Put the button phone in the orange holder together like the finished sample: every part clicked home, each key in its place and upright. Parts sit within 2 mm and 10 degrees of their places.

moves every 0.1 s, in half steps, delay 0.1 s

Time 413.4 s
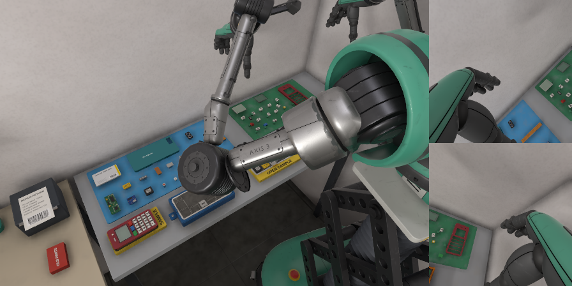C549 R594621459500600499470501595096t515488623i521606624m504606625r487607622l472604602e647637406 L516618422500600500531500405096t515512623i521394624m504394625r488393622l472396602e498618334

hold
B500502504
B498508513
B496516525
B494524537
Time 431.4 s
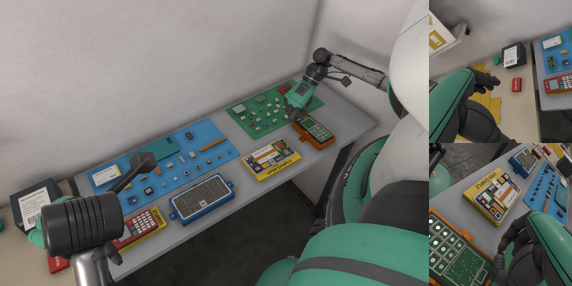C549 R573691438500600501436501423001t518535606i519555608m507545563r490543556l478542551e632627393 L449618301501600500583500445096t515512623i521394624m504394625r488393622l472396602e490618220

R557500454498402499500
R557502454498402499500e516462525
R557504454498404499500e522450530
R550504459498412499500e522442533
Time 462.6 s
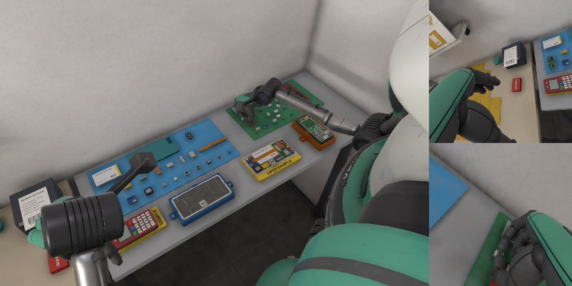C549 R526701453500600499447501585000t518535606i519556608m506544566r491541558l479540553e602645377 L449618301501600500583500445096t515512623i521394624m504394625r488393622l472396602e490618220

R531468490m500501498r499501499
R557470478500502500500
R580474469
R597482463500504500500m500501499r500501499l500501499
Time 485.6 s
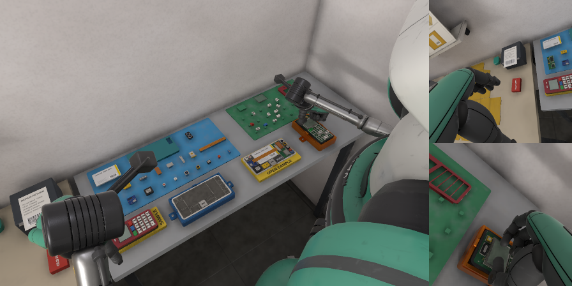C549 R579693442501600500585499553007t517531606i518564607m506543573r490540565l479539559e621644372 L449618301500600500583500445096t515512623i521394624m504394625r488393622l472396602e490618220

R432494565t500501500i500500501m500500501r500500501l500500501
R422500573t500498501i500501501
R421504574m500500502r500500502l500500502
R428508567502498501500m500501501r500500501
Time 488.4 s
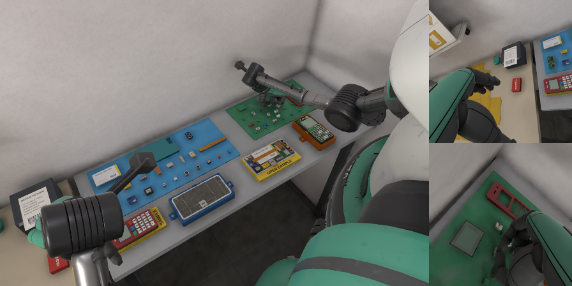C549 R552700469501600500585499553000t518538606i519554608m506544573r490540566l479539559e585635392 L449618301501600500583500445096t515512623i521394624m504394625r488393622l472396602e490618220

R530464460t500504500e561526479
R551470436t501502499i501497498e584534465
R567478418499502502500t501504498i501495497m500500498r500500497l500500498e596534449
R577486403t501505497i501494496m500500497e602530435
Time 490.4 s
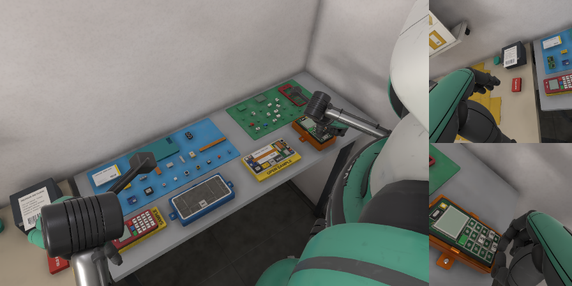C549 R590689418500600500586500552001t517535606i519559608m507542571r490541563l479539558e637641354 L449618301501600500583500445096t515512623i521394624m504394625r488393622l472396602e490618220

Rt500496500i499504500r500500502
R500500500m500501501r500500502
Ri500499500m499501500
R499498504500496500500r500499501
R490492523500482500500
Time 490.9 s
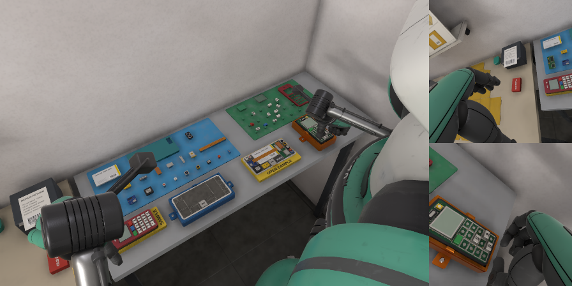C549 R590689418500600500586500552008t517531606i518563608m507543574r490541566l478539559e637641354 L449618301501600500583500445096t515512623i521394624m504394625r488393622l472396602e490618220

R479486548500464500500
R466488574500444500500e521476561
R459494592500428500500e526466573
R454498604502418501500e525460575
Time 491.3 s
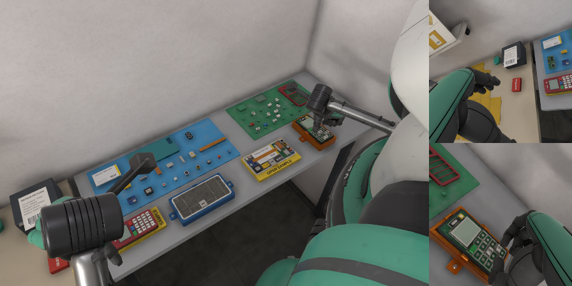C549 R586687428501600500570500571008t517531606i518563608m506544574r490540566l478539559e639638362 L449618301501600500583500445096t515512623i521394624m504394625r488393622l472396602e490618220

R452502609502414501500e520456577
R450504611502412501500e511452579
R448510611502412501500e501450581
R449516610500414503500e488446586
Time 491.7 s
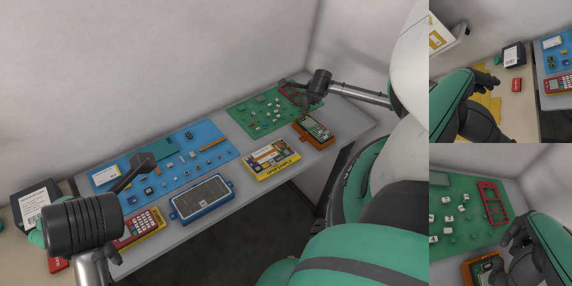C549 R576687451502600499515500599008t517531606i518563608m506544574r490540566l478539559e643629379 L449618301501600500583500445096t515512623i521394624m504394625r488393622l472396602e490618220

R450522605500416503500
R456528595502426504500
R468532579502442504500
R479534554503462503500
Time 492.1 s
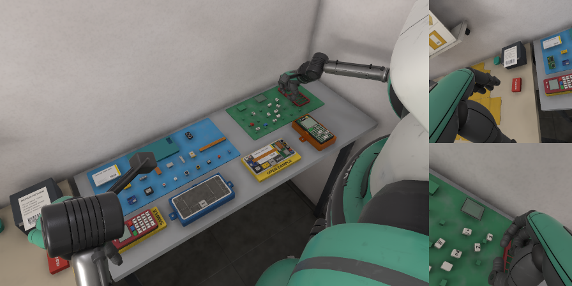C549 R565693475501600499452501587008t517531606i518563608m506544574r490540566l478539559e634617400 L449618301500600500583500445096t515512623i521394624m504394625r488393622l472396602e490618220

R488532529503478503500
R494522510
R497508503502498501500
hold
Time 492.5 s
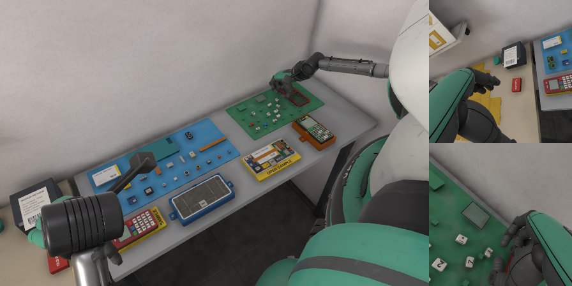C549 R563698481500600500440500580008t517531606i518563608m506544574r490540566l478539559e629619402 L449618301501600500583500445096t515512623i521394624m504394625r488393622l472396602e490618220

R501500498
hold
R498500499
R494510495498496499500
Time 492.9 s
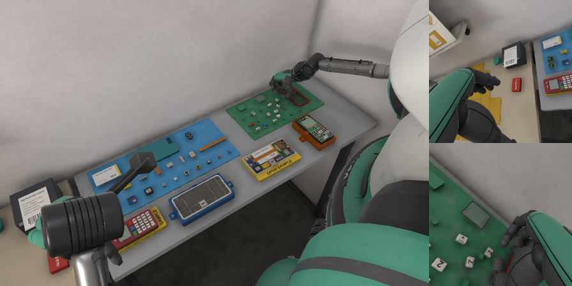C549 R563699481500600501440499580008t517531606i518563608m506544574r490540566l478539559e629619402 L449618301501600500583500445096t515512623i521394624m504394625r488393622l472396602e490618220

R489520491498492499500
R492520493
R497516497t500503500i500497500
R500508500t500505500i500495500
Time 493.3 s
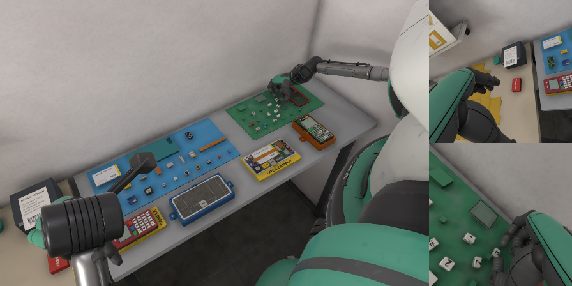C549 R561702479501600500437500578008t517531606i518563608m506544574r490540566l478539559e627620402 L449618301501600500583500445096t515512623i521394624m504394625r488393622l472396602e490618220

Ri501495500
Ri501495500
Rt500499500i500499500
Rt500499498i500497498r500500499
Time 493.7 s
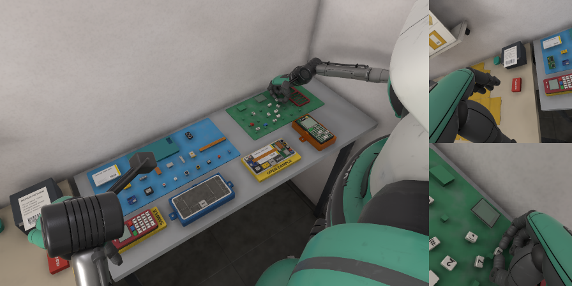C549 R561703479501600500437500578002t517535607i518559609m506544574r490540566l478539559e626621402 L449618301501600500583500445096t515512623i521394624m504394625r488393622l472396602e490618220

Rt501502497i501496497m501500497r500500497l501501498
Rt501503498i501495497
Rt501505499m500500497r500500497l501501497
Rm500500497r500500497
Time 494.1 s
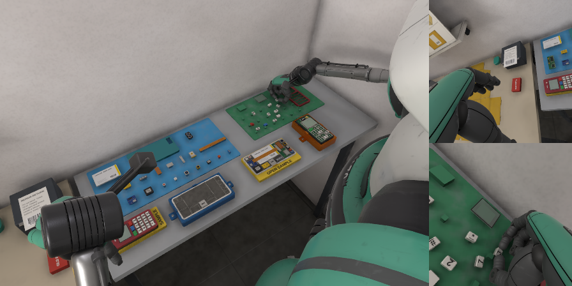C549 R561703479501600500437500578002t518534606i519558608m507544571r490540564l479540558e626621402 L449618301501600500583500445096t515512623i521394624m504394625r488393622l472396602e490618220

Rt500505498m500500497r500500497l501500498
Ri501495498m500500497r500500497l500500498
R500498500m500500497r500500497l500500498
R500490500
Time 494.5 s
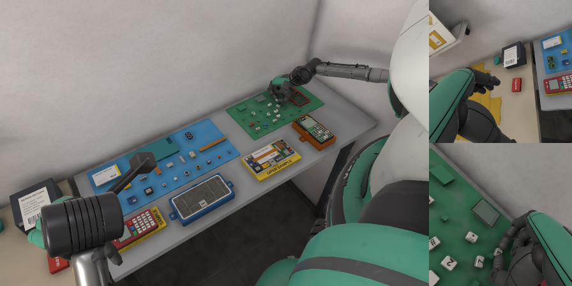C549 R561703479501600500437500578002t517534607i519558608m506544568r490540560l479540555e626621402 L449618301501600500583500445096t515512623i521394624m504394625r488393622l472396602e490618220

R503478497500502500500m500500497r500501497l500501498
R514466481500518500500
R524460460497538500500
R537464437497560500500m500501498r500501499l500501498e556528437
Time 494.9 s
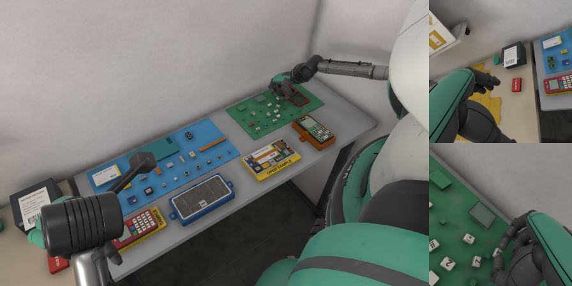C549 R562699478501600500441500581002t517533607i519558608m506544565r490541558l478541553e630619401 L449618301501600500583500445096t515512623i521394624m504394625r488393622l472396602e490618220

R553470422500580500500e545558406
R568478413501596498500e530564399
R568482408501602498500r499501499e510558407
R567492402500602497500e493556414
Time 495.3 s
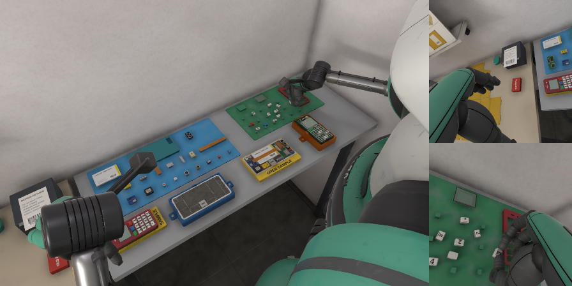C549 R574692459500600500501500600003t517533607i519558608m506545563r490542557l478542551e641630380 L449618301501600500583500445096t515512623i521394624m504394625r488393622l472396602e490618220

R566498404500600497500e481550422
R558504413498590499500e474542432
R548508425497578497500e472534444
R536514441497558497500
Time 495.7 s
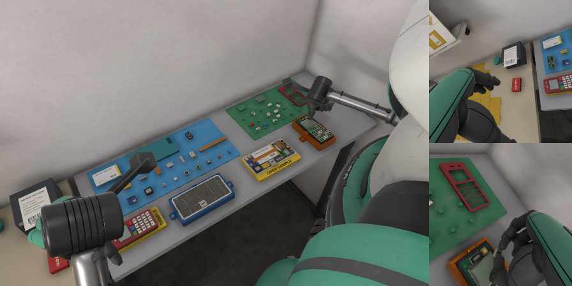C549 R586691442499600501559499580003t517533607i519558608m506545563r490542556l478542551e638637367 L449618301501600500583500445096t515512623i521394624m504394625r488393622l472396602e490618220

R524516457497540497500
R513512477498522499500
hold
R498502499497500500500
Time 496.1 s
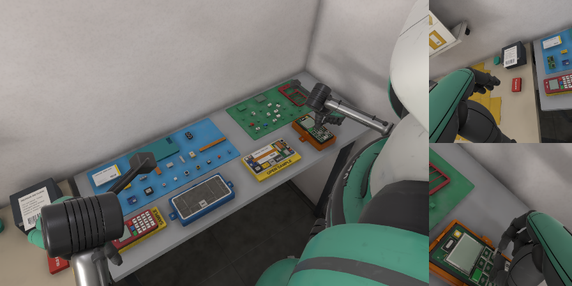C549 R592693433501600501582499558003t517533607i519558608m506545563r490542556l478542551e634641360 L449618301501600500583500445096t515512623i521394624m504394625r488393622l472396602e490618220

hold
hold
R498506499500502500500
R498512496
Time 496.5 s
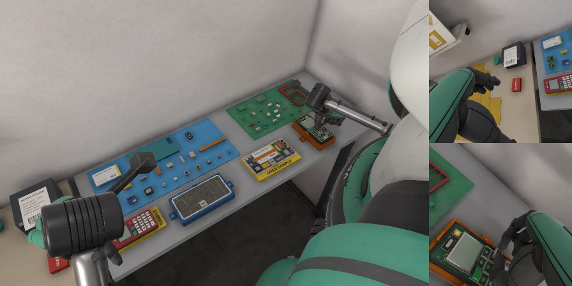C549 R592694433500600500582500557003t517533607i519558608m506545563r490542556l478542551e634641360 L449618301501600500583500445096t515512623i521394624m504394625r488393622l472396602e490618220

R500510497500502500500
R500506500t500504498i500496499
Rt500501499i500499499
Rt500499500i500501500
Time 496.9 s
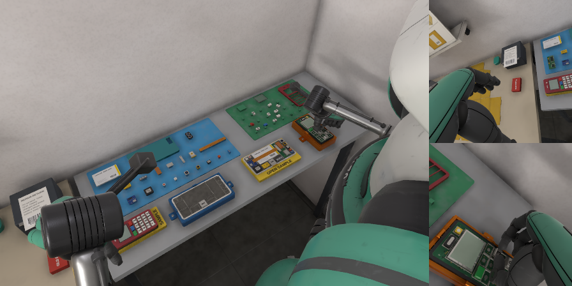C549 R592696432501600500583500556003t517534607i519558608m506545563r490542556l478542551e633642360 L449618301501600500583500445096t515512623i521394624m504394625r488393622l472396602e490618220

Rt500498500
Ri500502500
Rt500499500i500503500m500499504r500498502l500499501
Rt500501500m500499506r500498506l501498505
